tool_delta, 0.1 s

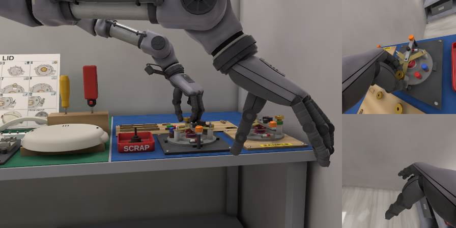R 152 140 492, 0 100 0, 95 0 -30, 96, tips 15 -12 123, 26 105 124, 5 106 125, -16 106 122, -40 102 103. L 46 197 1065, -1 100 1, -79 -2 62, 27, tips 16 -25 124, 22 -68 125, 5 -66 125, -12 -43 56, -28 -40 51. Base. Camera 253, 0 17 99, 100 1 0

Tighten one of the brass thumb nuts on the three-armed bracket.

R500500500500500500500 L502498499502501460498t500500500i500501500m500503499r500500500l500500500 B500500500
